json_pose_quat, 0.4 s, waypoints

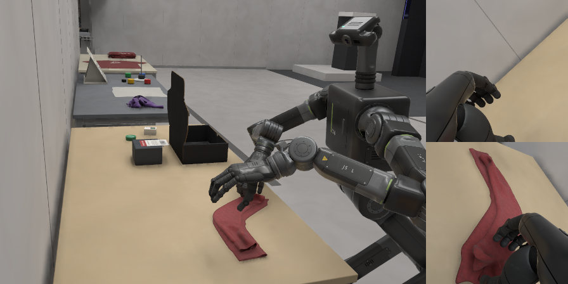R 373 78 31, 1 3 -100, 59 81 3, 54, tips 15 12 125, 21 82 125, 4 81 125, -13 81 122, -28 84 110. L 497 378 152, 40 0 -92, -92 0 -40, 60, tips 15 -9 124, 21 -85 126, 4 -84 125, -12 -85 121, -27 -86 110. Base. Camera 596 1268 594, -6 -95 -31, -100 4 5
{"right": {"position": [0.373, 0.078, 0.031], "rotation": [0.002, 0.312, 0.950, 0.016], "gripper": 0.054, "thumb": [0.015, 0.012, 0.125], "index": [0.021, 0.082, 0.125], "middle": [0.004, 0.081, 0.125], "ring": [-0.013, 0.081, 0.122], "little": [-0.028, 0.084, 0.110]}, "left": {"position": [0.497, 0.378, 0.152], "rotation": [0.146, -0.694, 0.690, -0.143], "gripper": 0.060, "thumb": [0.015, -0.009, 0.124], "index": [0.021, -0.085, 0.126], "middle": [0.004, -0.084, 0.125], "ring": [-0.012, -0.085, 0.121], "little": [-0.027, -0.086, 0.110]}, "base": [0.000, 0.000, 0.000]}

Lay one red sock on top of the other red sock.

{"right": {"position": [0.371, 0.077, 0.018], "rotation": [0.002, 0.330, 0.944, 0.017], "gripper": 0.042, "thumb": [0.015, 0.019, 0.125], "index": [0.021, 0.075, 0.125], "middle": [0.004, 0.074, 0.125], "ring": [-0.013, 0.075, 0.122], "little": [-0.028, 0.081, 0.110]}, "left": {"rotation": [0.146, -0.695, 0.690, -0.144]}}
